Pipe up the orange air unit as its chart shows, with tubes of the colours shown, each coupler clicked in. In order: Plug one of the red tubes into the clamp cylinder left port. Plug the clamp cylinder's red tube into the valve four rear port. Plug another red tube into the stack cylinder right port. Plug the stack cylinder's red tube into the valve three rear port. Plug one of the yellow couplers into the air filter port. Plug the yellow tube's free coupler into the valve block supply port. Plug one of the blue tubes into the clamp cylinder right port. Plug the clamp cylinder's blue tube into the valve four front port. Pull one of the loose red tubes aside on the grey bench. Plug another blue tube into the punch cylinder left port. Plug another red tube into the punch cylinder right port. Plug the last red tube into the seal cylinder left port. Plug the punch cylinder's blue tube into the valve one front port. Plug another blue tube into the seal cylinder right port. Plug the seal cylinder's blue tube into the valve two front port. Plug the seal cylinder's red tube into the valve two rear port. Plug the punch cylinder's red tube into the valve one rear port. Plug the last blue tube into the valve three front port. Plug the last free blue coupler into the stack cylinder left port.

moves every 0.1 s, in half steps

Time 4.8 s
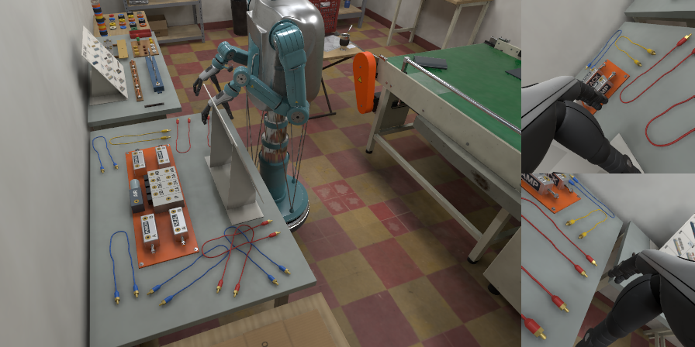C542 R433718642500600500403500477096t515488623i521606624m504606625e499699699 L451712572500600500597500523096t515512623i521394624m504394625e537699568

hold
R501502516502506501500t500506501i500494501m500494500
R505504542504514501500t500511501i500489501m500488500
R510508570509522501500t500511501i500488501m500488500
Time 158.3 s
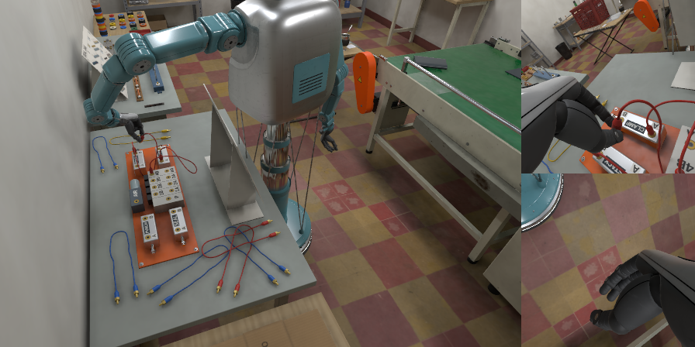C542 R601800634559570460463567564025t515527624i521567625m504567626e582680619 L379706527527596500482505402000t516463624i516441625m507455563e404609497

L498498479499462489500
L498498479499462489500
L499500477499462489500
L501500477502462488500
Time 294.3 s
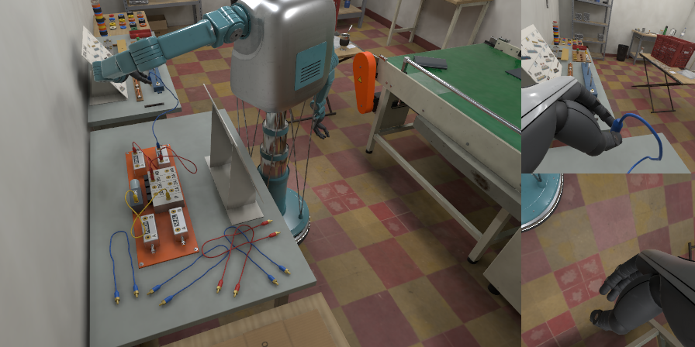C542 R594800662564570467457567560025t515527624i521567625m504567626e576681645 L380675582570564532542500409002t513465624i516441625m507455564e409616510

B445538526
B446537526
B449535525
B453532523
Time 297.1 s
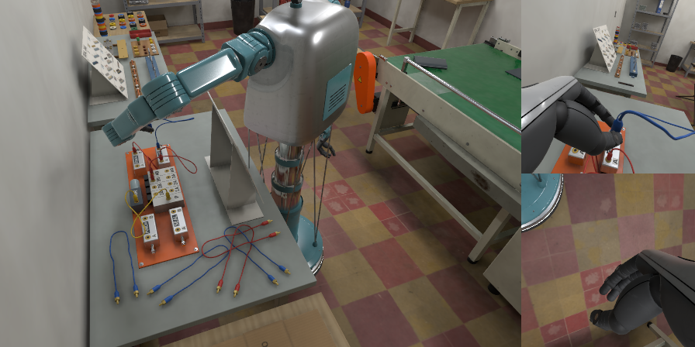C542 R596800621567570477448567553025t515527624i521567625m504567626e580681601 L395685512548563560578500437002t513466624i516442625m507455564e437611441

L506556499500464500500
L507560500500464500500
L507560500500462500500
L510560499500462500500t501493498i501507498
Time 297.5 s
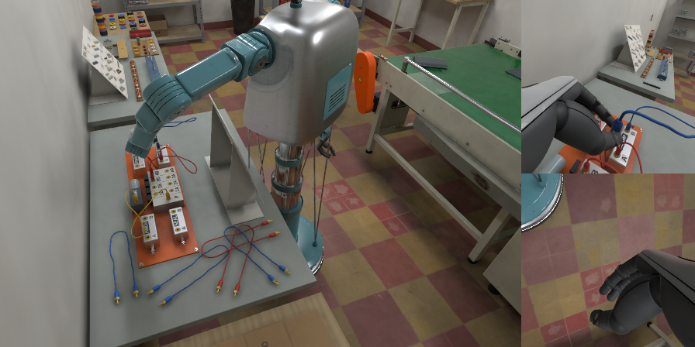C542 R596800621567570477448567553025t515527624i521567625m504567626e580681601 L396697512531563571592500460002t513466624i516442625m507455564e437613440

L511558497500464500500i501506498
L513556494500464500500
L511554493499462502500
L514552492499462502500
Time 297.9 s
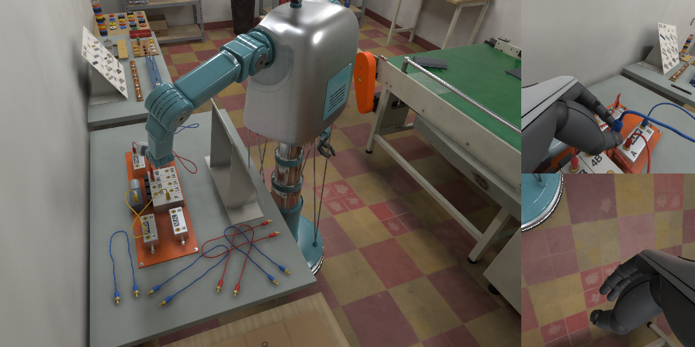C542 R596800621567570477448567553025t515527624i521567625m504567626e580681601 L398709512512563577599500485002t513465624i516442625m507455564e438620441

L513548489500462500500t501492498i501508498
L513542489500462500500t501494498i501506498m500500499
L515538491499462502500
L515534491499462502500t501493498i501507498
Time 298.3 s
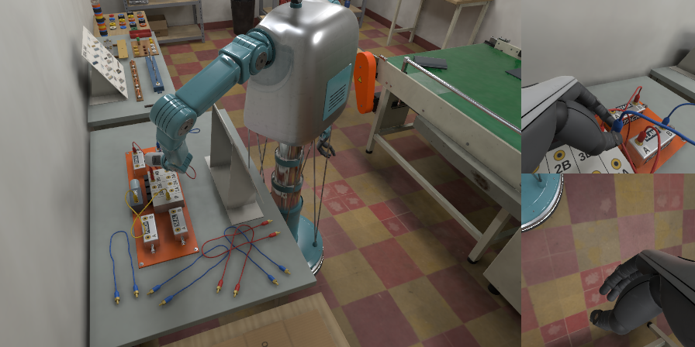C542 R596800621567570477448567553025t515527624i521567625m504567626e580681601 L400718510490563577599500512002t513466624i516442625m507455563e439628442

L515530491500464500500i501506498
L512526488500472500500m500500501
L509522489498480499500i500506498
L502516501
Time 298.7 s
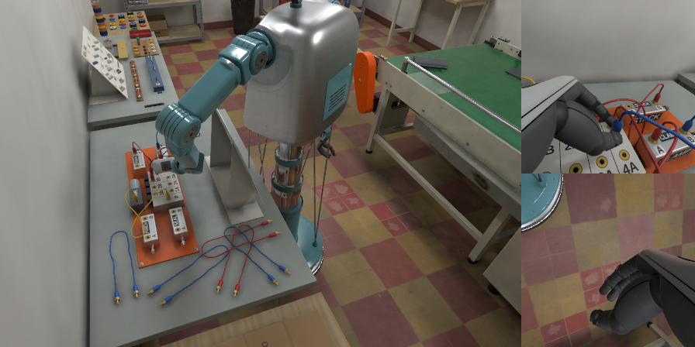C542 R596800621567570477448567553025t515527624i521567625m504567626e580681601 L402724507475563573594500533002t513466624i516442625m507455563e441635443

L496510514
L491506523
L492502525
L493500524
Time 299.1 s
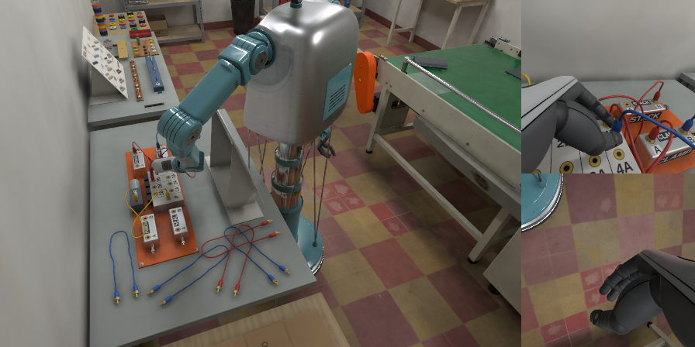C542 R596800621568570477448567553025t515527624i521567625m504567626e580681601 L401725511474563573594500534002t513466624i516442625m507455564e441638445

L494498517
L496498510
hold
L499500502
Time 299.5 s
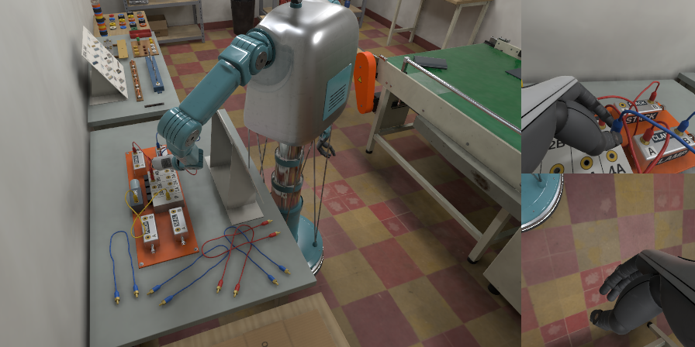C542 R596800621567570477448567553025t515527624i521567625m504567626e580681601 L400725513474563573594500534002t513466624i516442625m507455564e441639446

hold
hold
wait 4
L503508502501500498500
L508516502502500497500
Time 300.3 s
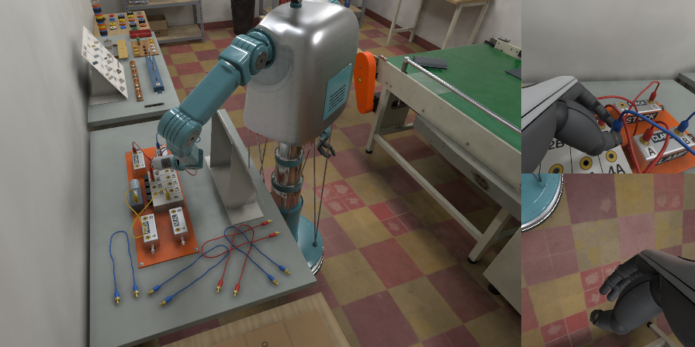C542 R596800621567570477448567553025t515527624i521567625m504567626e580681601 L400726514474563573594499534002t513466624i516442625m507455564e441639446

L511522505503500495500
L511522505501500494500
L508518502
L503514499
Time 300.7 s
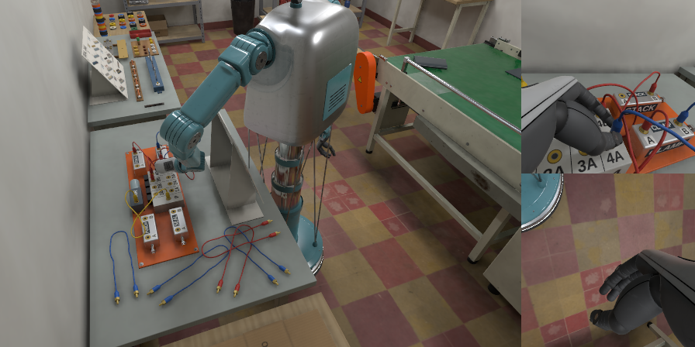C542 R596800621567570477448567553025t515527624i521567625m504567626e580681601 L402730515476563574594496534002t513466624i516442625m507455564e441642447

L500512500
L500508500
L500508500
L500508500
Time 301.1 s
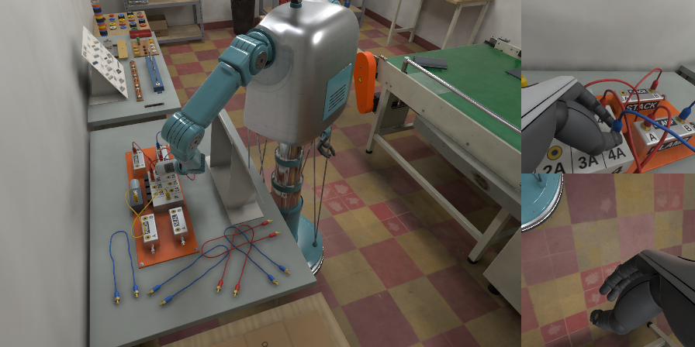C542 R596800621567570477448567553025t515527624i521567625m504567626e580681601 L402732515476563574594496534002t513466624i516442625m507455564e442644448

L502508501
L502508501
L502510501
Lt500491498i501508498m500500499
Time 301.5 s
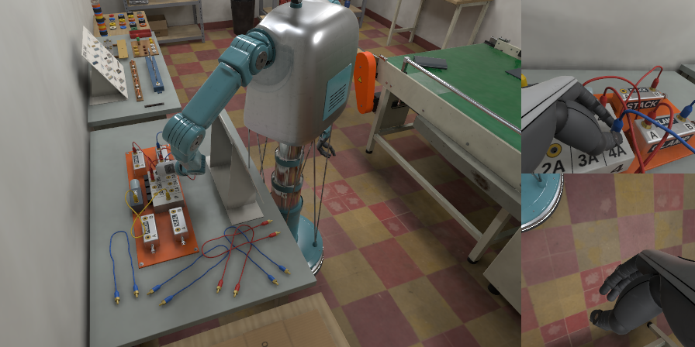C542 R596800621567570477448567553025t515527624i521567625m504567626e580681601 L402733515476563574594496534002t514466624i516442625m507455564e442645448

Lt500489497i502510497
L501506498t500488496i502512496
Lt500486495i502513495
Lt500485494i502515494
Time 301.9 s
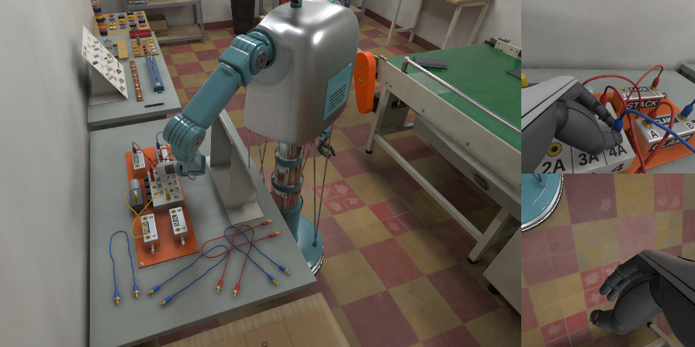C542 R596800621567570477448567553025t515527624i521567625m504567626e580681601 L402734515476563574594496534001t514465624i516442625m507455563e442645448

Lt501484494
Li503515494
Lt501484495
L502504501t502475490i504524489m500500501
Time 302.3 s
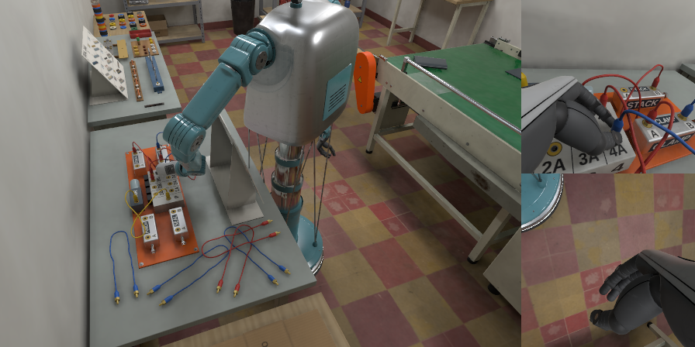C542 R596800621567570477448567553025t515527624i521567625m504567626e580681601 L402734515476563574594496534001t514465624i517443625m507455563e442645448

L500508500t504465483i506532482
L500510500t504465482i505533481
L500514500m500499500
L502516501
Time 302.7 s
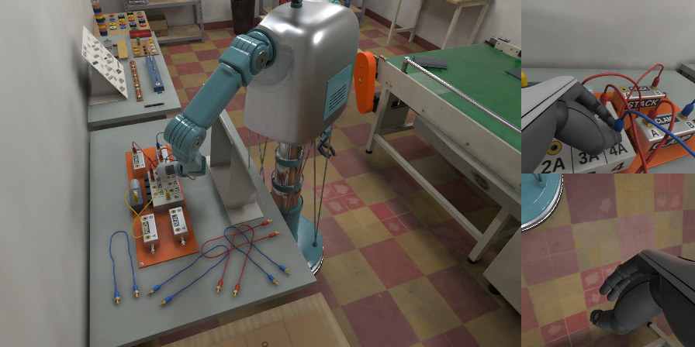C542 R596800621567570477448567553025t515527624i521567625m504567626e580681601 L402734515476563574594496534000t514464624i517443625m507455563e443646449

L501516498i506533481
L500516500
L501516503
L502512504
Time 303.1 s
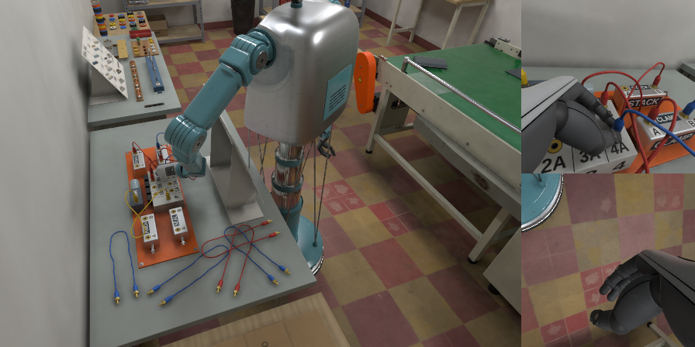C542 R596800621567570477448567553025t515527624i521567625m504567626e580681601 L402735514476563574594496534000t513464623i517443625m507455563e443647449

L505508503
hold
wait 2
L502506501
L500502500
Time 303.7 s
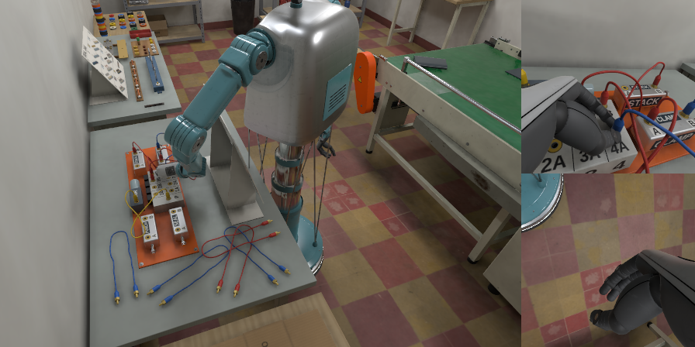C542 R596800621567570477448567553025t515527624i521567625m504567626e580681601 L403735514476563574594496534000t513463623i516443625m507455563e443647449

L499498502
L499496502t504473488i505526487
Lt502491497i502509497
L500500500t501501500i501500500
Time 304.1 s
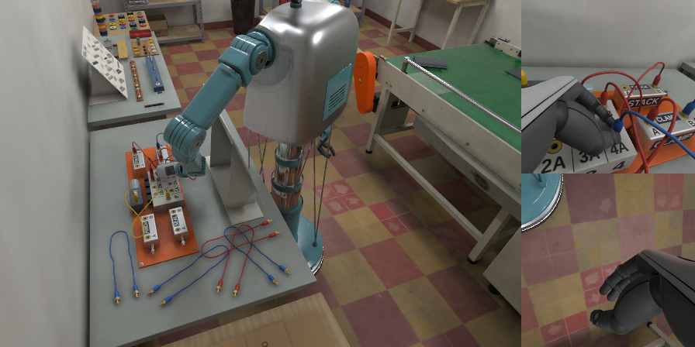C542 R596800621568570477448567553025t515527624i521567625m504567626e580681601 L402735514477563574594496534001t512464623i516442625m507455563e443646449

Lt501501500i500499500
Lt501501500i500499500
Lt501502500i500499500
Lt501506500i500495500m500501502
L502492492t502508500i499492499m500500502
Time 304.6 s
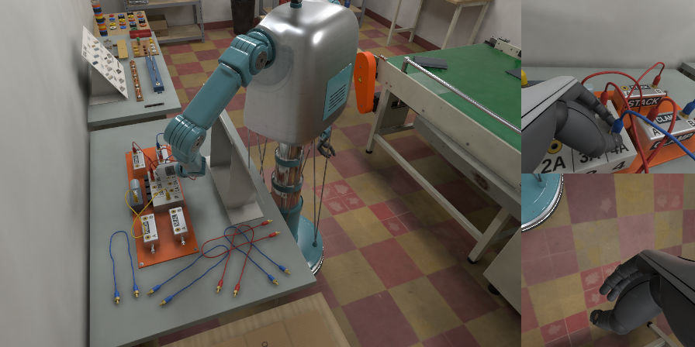C542 R596800621568570477448567553025t515527624i521567625m504567626e580681601 L402735514476563574594496534006t513468624i517439625m507455564e443646449

L505480480t502506501i499494500m500501504
L509464466t501502500m499502508
L513452459t501497501i499501501m499501509
L509444470500506500500t501497500i499500500
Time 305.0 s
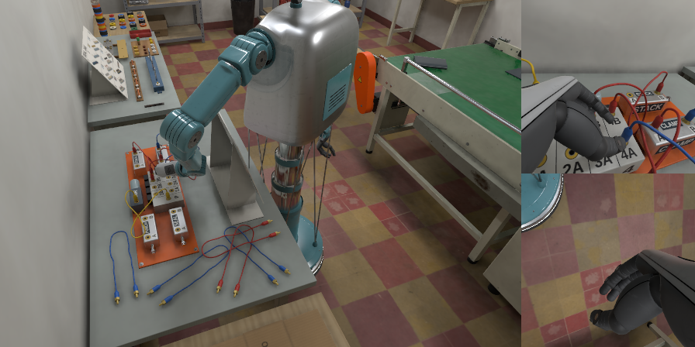C542 R596800621568570477448567553025t515527624i521567625m504567626e580681601 L404728508476563574594496534013t515473624i515433626m506457572e442638444

L502440489502514501500t501490498i501509498m500499501
L496440502502526501500t500498500i500503500m500500501
L495444504501534498500t500494499i501507499m500500499
L496454502501540498500t501488496i502512496m500500497
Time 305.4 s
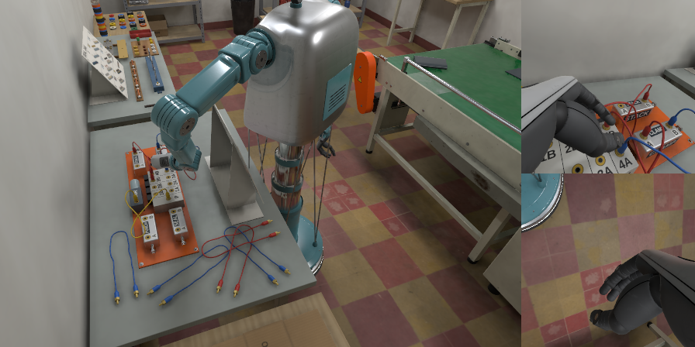C542 R596800621568570477448567553025t515527624i521567625m504567626e580681601 L405716507489563577598496518005t515467624i516438625m506457574e440625441

L498466503500540500500t500503500i500499500m500500501
L498480503500540500500i499494502m500500502
L497488505500538500500t499509503m500500502
L498494503500530500500
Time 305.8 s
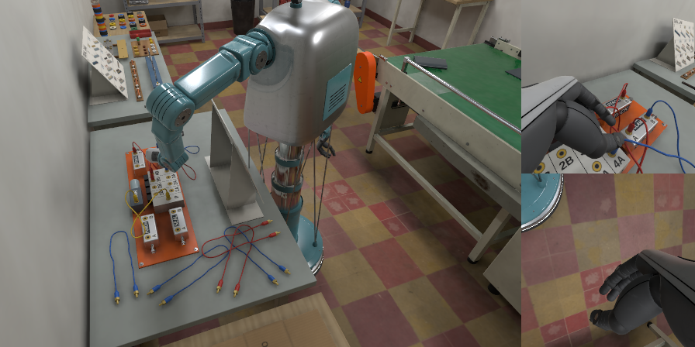C542 R596800621567570477448567553025t515527624i521567625m504567626e580681601 L405711508511563577599496490006t515469624i516438625m506456574e439618440

L498496503500522500500
hold
L500500500
hold
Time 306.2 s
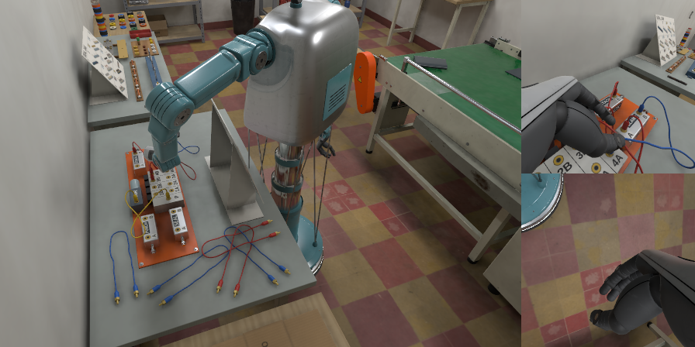C542 R596800621567570477448567553025t515527624i521567625m504567626e580681601 L405710509518563575598496480008t515470625i516437626m506456574e438618440

hold
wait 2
B500501506
B498502517
B497504529
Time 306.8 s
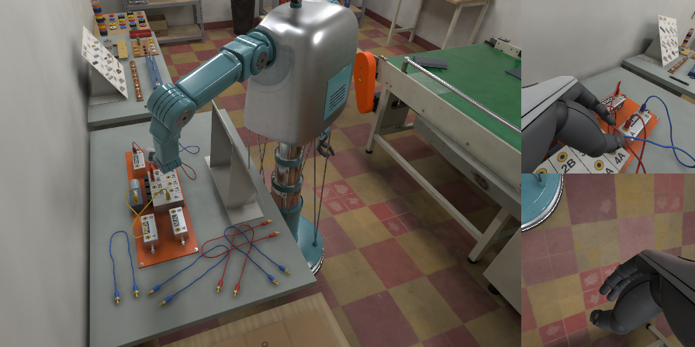C542 R594800622568570478447567552025t515527624i521567625m504567626e579681602 L406710505517563576598495482008t515470625i516437626m506456574e441618438

B496506540
B495507550
B494508559
B493509566
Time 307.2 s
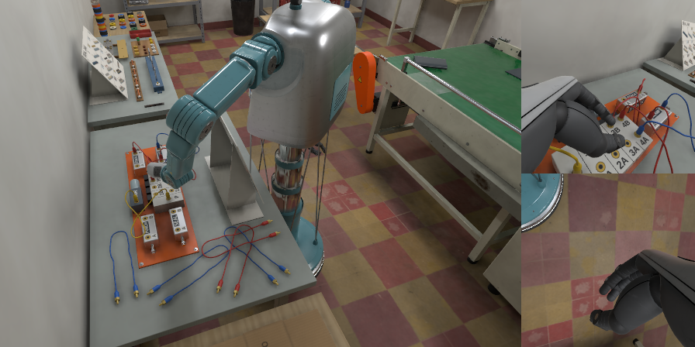C542 R581800627570570489440567543025t515527624i521567625m504567626e570681605 L413710484505563577600496497008t515470625i516437626m506456574e457618422

B492510571
B492510575
B492510576
B492510576
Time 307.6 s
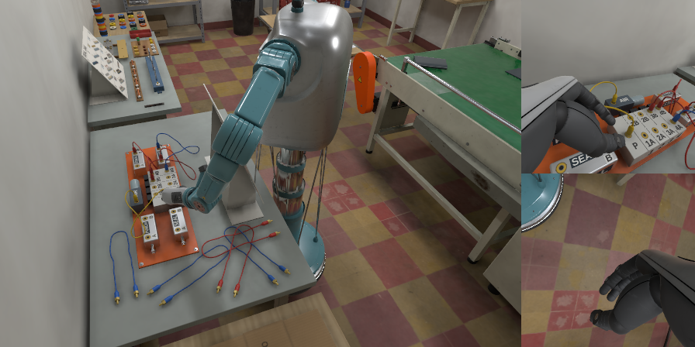C542 R561800631571570505432567529025t515527624i521567625m504567626e555681607 L429710454488563577598496519008t515470625i516437626m506456574e486618404

B492510573
B492509569
B493508563
B494507555
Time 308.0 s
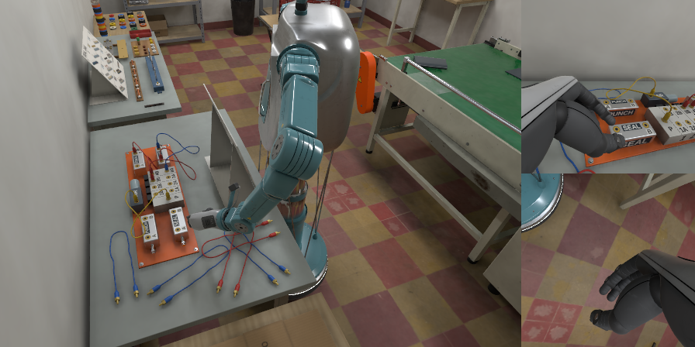C542 R542800631569570520427567514025t515527624i521567625m504567626e541681606 L450710429472563572592496540008t515470625i516437626m506456574e517618392

B496506546
B497505535
B498504524
B499502512
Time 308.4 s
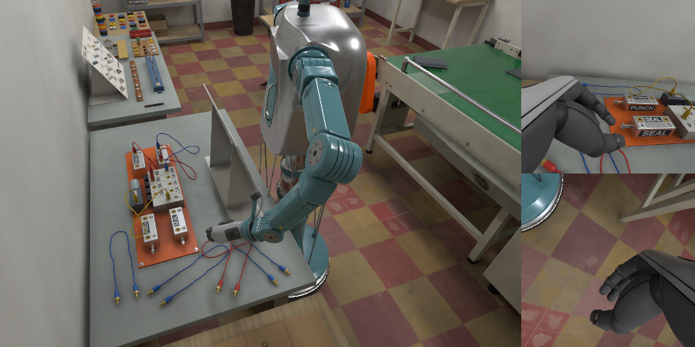C542 R531800629566570527426567505025t515527624i521567625m504567626e533681604 L463710418464563569586496550008t515470625i516437626m506456574e534618389

hold
hold
hold
hold
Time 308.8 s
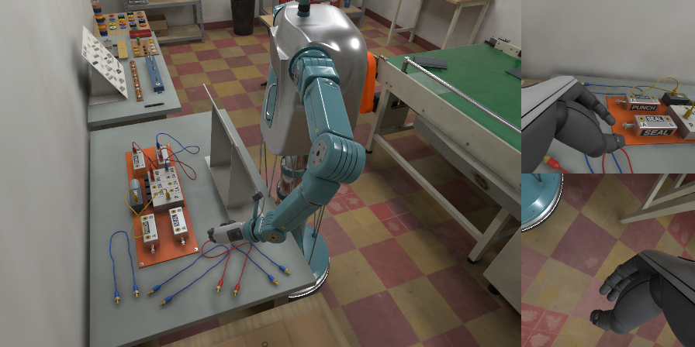C542 R531800629566570528426567505025t515527624i521567625m504567626e533681604 L464710418463563568586496550008t515470625i516437626m506456574e534618389

hold
R500506500e500504500 L500506500
R500518500e500518500 L500518500e498518501
R500534500e498534499 L500536500e498534499
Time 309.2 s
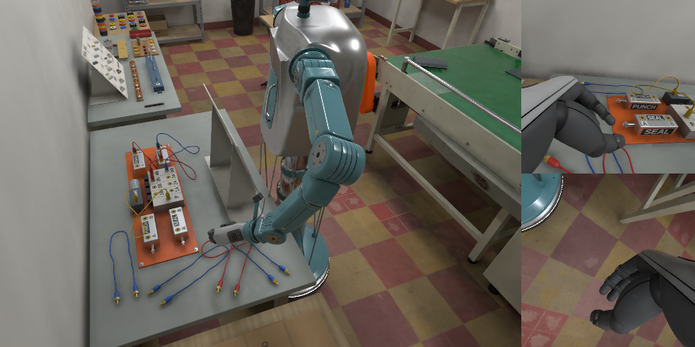C542 R531802629566570528426567505025t515527624i521567625m504567626e532682604 L464712418463563568586496550008t515470625i516437626m506456574e534619389

R502548499e482546497 L500548500e496546501
R500554500e467550493 L500554500e496552501
R498550501e475546495 L500548500e496546499
R500546500e489544499 L500544500e496542499
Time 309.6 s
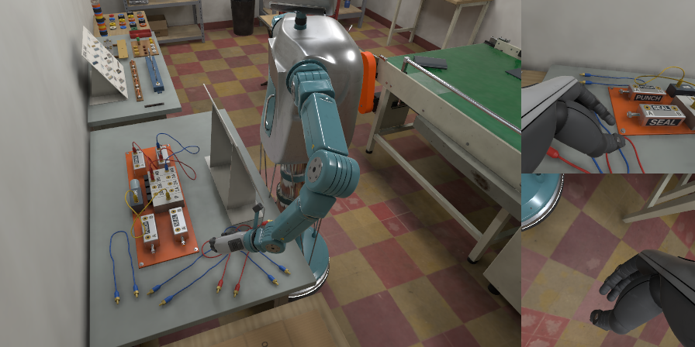C542 R531812629566570528426567505025t515527624i521567625m504567626e527692603 L464723418463563568586495550008t515470625i516437626m506456574e533630389

R502542499e498542501 L500542500e494540500
R498538501e507540502 L500538500e493536498
R498528501e536532508 L498526499e491522497
R500512500 L500510500
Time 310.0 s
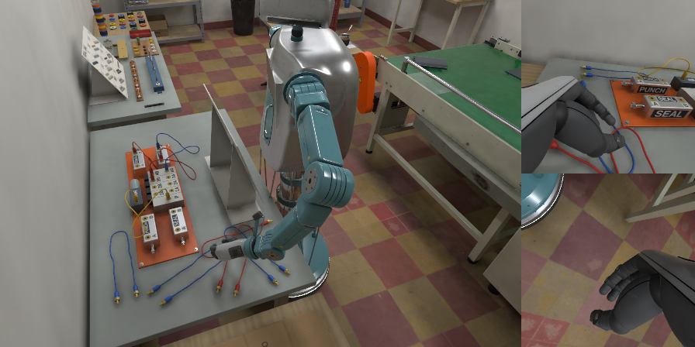C542 R531820629566570528426567505025t515527624i521567625m504567626e530700604 L464730418463563568586495550008t515470625i516437626m506456574e532637389

R500502500
hold
hold
hold
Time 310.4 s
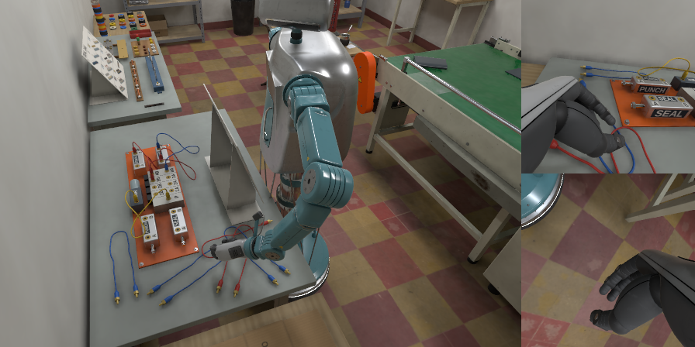C542 R531820629566570528426567505025t515527624i521567625m504567626e532701604 L464730418463563568586496550008t515470625i516437626m506456574e532636389

hold
B501497506
B502489522
B503480540
